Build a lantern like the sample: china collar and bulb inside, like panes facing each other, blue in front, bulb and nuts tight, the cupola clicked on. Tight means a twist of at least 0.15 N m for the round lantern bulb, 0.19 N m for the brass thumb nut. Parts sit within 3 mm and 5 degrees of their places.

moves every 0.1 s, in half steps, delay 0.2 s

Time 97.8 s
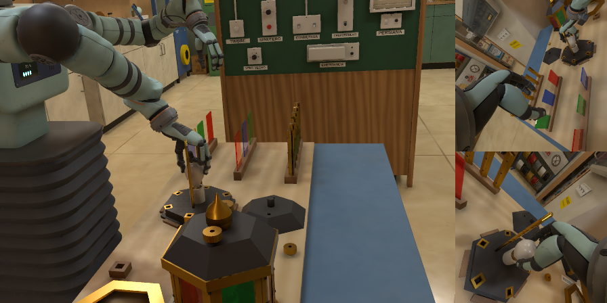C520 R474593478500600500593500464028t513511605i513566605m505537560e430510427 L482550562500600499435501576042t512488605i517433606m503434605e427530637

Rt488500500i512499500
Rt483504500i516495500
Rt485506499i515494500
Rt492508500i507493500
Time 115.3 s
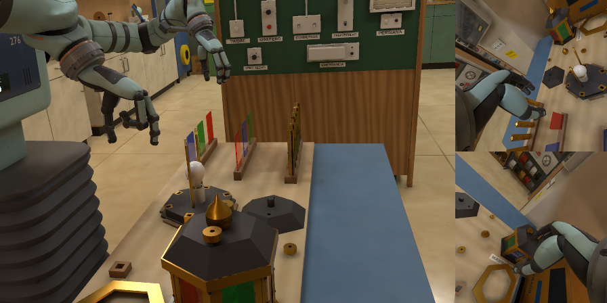C520 R461549407500600500596500471041t513503604i513575605m505537562e399480357 L487550516500600500436500577042t512488605i517433606m503434605e434530591

R481498477500466500500
R483498477500466500500
R484500479500466502500
R484500479500466502500
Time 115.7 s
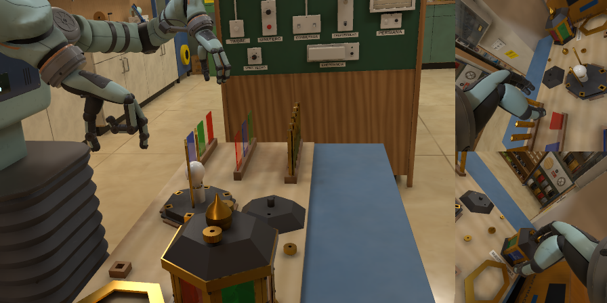C520 R458549402500600499600500497041t513503604i513575605m505537562e387484350 L487550516500600500436500577042t512488605i517433606m503434605e434530591

R484498481502464500500
R484498481502466500500
R484498483500468500500
R487496484500470500500
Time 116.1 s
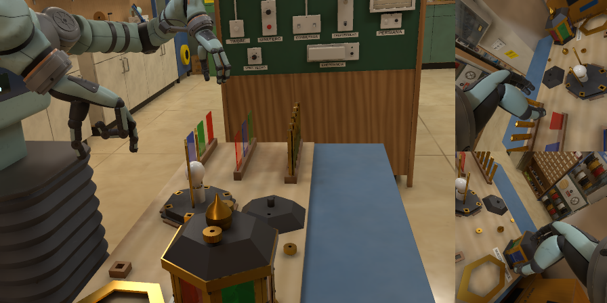C520 R455550397500600500597500524041t513503604i513575605m505537562e377486346 L487550516500600500436500577042t512488605i517433606m503434605e434530591

R492496489500478500500e491484506
R495498495500488500500e498470511
hold
hold
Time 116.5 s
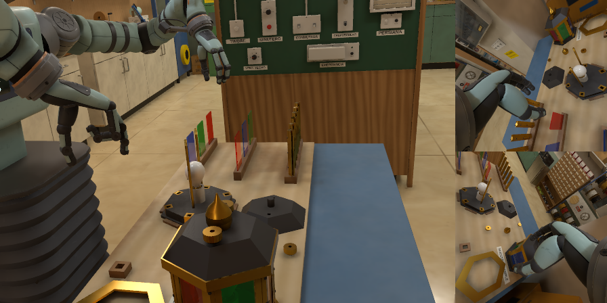C520 R453550394500600500591500542041t513503604i513575605m505537562e372486346 L487550516500600500436500577042t512488605i517433606m503434605e434530591

hold
hold
hold
L506496499501500496500
L518496497502502489500e507498495
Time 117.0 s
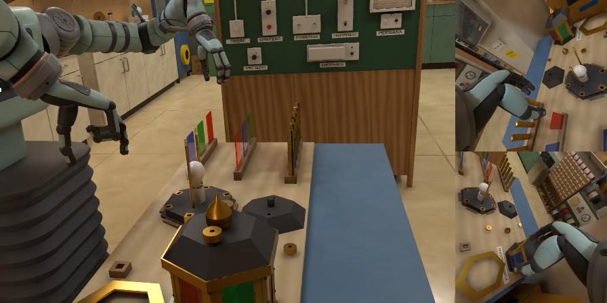C520 R453550394500600500591500542041t513503604i513575605m505537562e372484347 L487550516500600500436500577042t512488605i517433606m503434605e434530591

L531496494503504481500e509496494
L545494491505506473500e513496491
L557488489509510464500e516494489
L566482485513514453500e519492484
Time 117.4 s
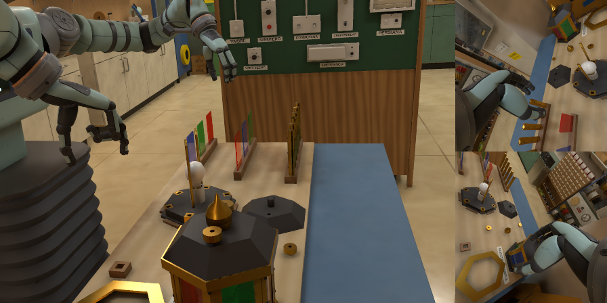C520 R452550394500600500591500542041t513503604i513575605m505537562e372484347 L493549515510599501438505578042t512488605i517433606m503434605e435529591

L576476483518516444500e521490484
L582468482523520437500e523488481
L585458478529524429500e525488479
L584446470538530422500e528480476
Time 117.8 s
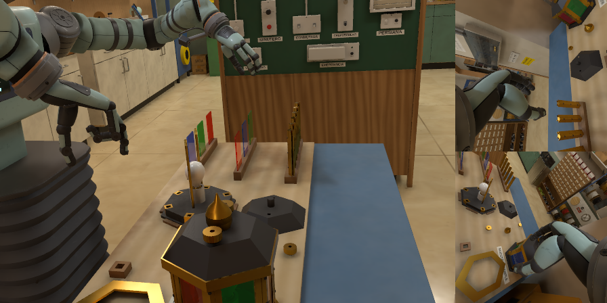C520 R452550394500600500591500542041t513503604i513575605m505537562e372484347 L510545512545589510451516586042t512488605i517433606m503434605e440527587

L576436461547536414500e530474474
L564428453555540406500e527476472
L548422440565544402500e527474470
L527426428574548398500e527468468
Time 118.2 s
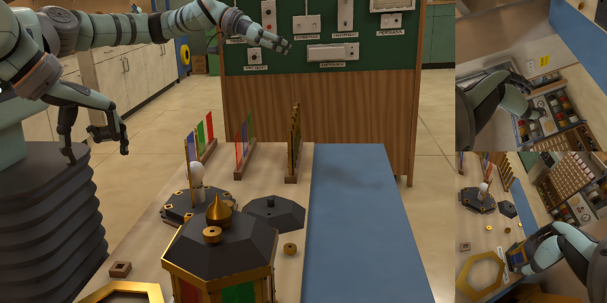C520 R453550394500600500591500542041t513503604i513575605m505537562e372484347 L530532505589543514482507598042t512488605i517433606m503434605e446523582

L507438419584552396500e525466469
L485456411592554397500e523464469
L469484412597558398500e522462467
R498496500 L460514420601560401500
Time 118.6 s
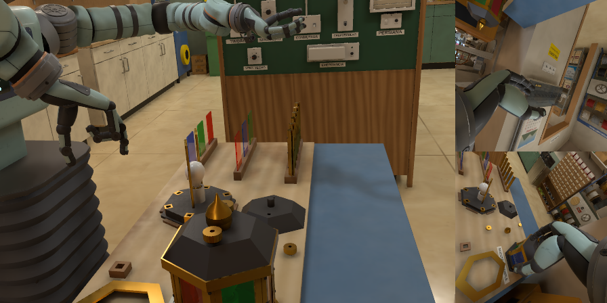C520 R452550394500600500591500542041t513503604i513575605m505537562e372483347 L535516487593470480503453588042t512488605i517433606m503434605e451515576

L454548429608564406500
L450582440612568414500e520452454
L451612458616572423500e522454443
L458628484618574435500e522454433
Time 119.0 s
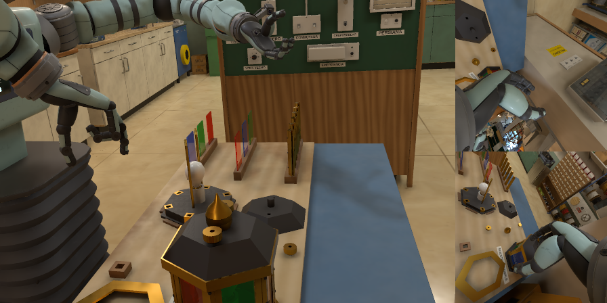C520 R453550394500600500591500542041t513503604i513575605m505537562e372484347 L525522468536462415478408532042t512488605i517433606m503434605e455506569

L473626517619572443500e519452427
L496602554619566449500e512448426
L516570583614558456500e509450427
L531534598607548463500e501452433
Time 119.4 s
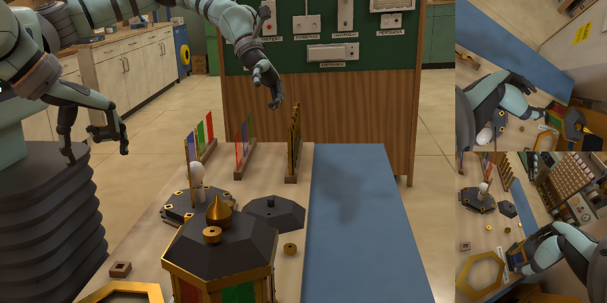C520 R453550394500600500591500542041t513503604i513575605m505537562e372484347 L516553467483542411435427478042t512488605i517433606m503434605e460496556

L540504602598538469500e498456435
L543476598587528473500e497462442
L541460586575520478500e493468452
L533454569559512481500e495476462
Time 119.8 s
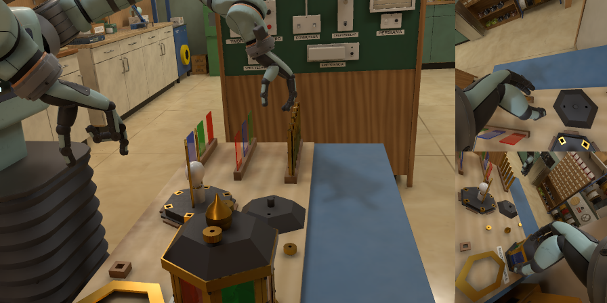C520 R452550394500600500591500542041t513503604i513575605m505537562e372484347 L524561491480594474411471465042t512488605i517433606m503434605e460486543

L524458550544508486500e494482471
L515468534531506490500e498490478
L505484517515502495500e502500487
L499492506506500499500
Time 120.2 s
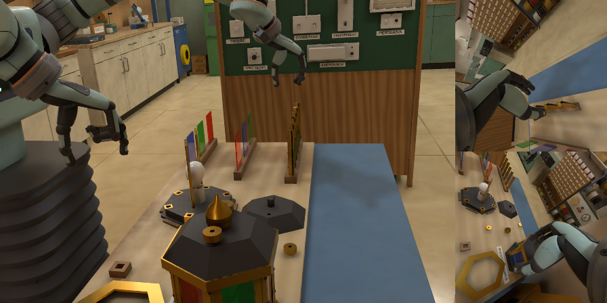C520 R452550394500600500591500542041t513503604i513575605m505537562e372484347 L531552506492599515406497467042t512488605i517433606m503434605e458479536

hold
L498498500
hold
hold
Lt500504501i499495501m501506498
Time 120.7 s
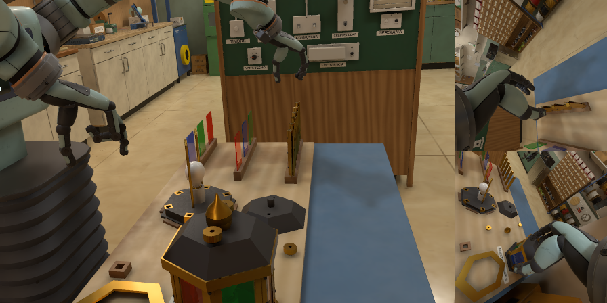C520 R453550394500600500591500542041t513503604i513575605m505537562e372484347 L532551507493598520405500467042t512488605i517433606m503434605e458479534

Lt500512501i498487501m501521486
Lt500518500i496482499m502528469
Lt500518498i496485497m501521464
Lm501507476
Lm500502490
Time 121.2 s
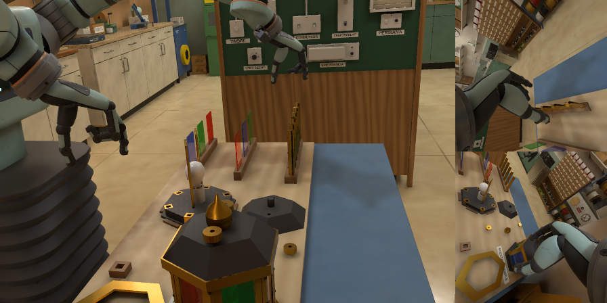C520 R452550394500600500591500542041t513503604i513575605m505537562e372484347 L532551507493598520405500467051t512502605i515417606m504459582e458479534

Lm500501495
Li500499500
hold
hold
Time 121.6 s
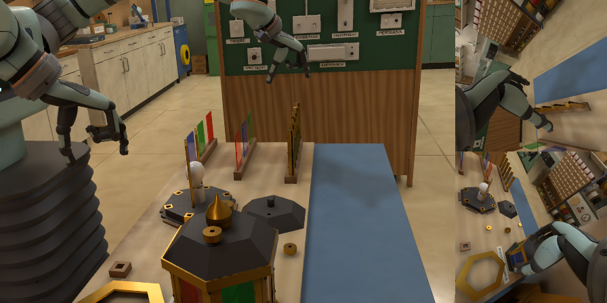C520 R452550394500600500591500542041t513503604i513575605m505537562e372484347 L532551507493598520405500467060t512510603i513411604m505463564e458479534

L498506502t500491501i500504501
L498512502t500486501i500509501e507516503
L498514500t500485501i500512501e509520504
L498516500t500488500i500510500e507520507
L496518503t500487500i500510500
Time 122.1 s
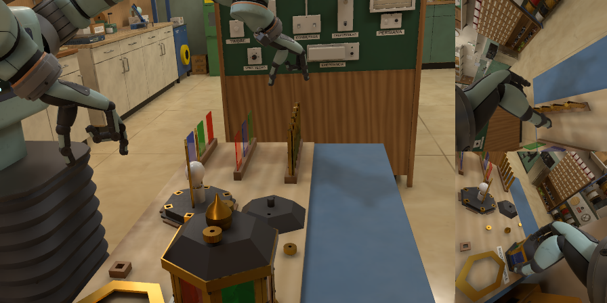C520 R452550394500600500591500542041t513503604i513575605m505537562e372484347 L532553507493598520405500467050t512503604i513416606m505464563e458480534

L496518503t500487500i500511500
L498524502t500489500i500510500
L498528500t500498500i500511500
L498530500t500498500i500506500
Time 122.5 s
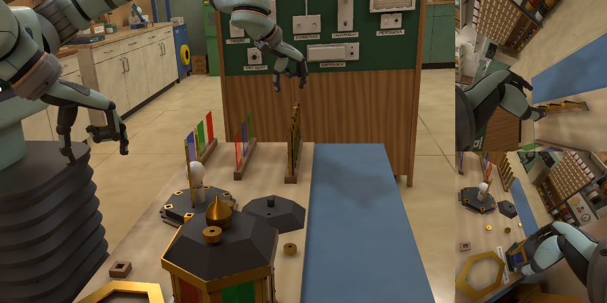C520 R453550394500600500591500542041t513503604i513575605m505537562e372484347 L532557507493598520405500467027t512487605i513431606m505464563e460483535

L498530502t501500500i500502500
L498530502t500495499i500505499m500500499
L496530503t500499500i500502500
L496530503t500497499i500505499
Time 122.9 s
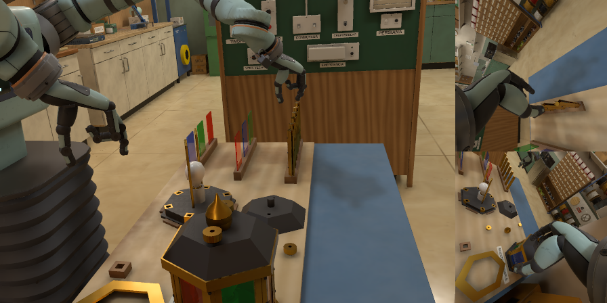C520 R453550394500600500591500542041t513503604i513575605m505537562e372484347 L532564507493598520405500467018t513482605i513439606m505464563e461487534

L498530500498500498500t500500501i500499500
L498530500i500499500
L498530502
L498528502500500500500
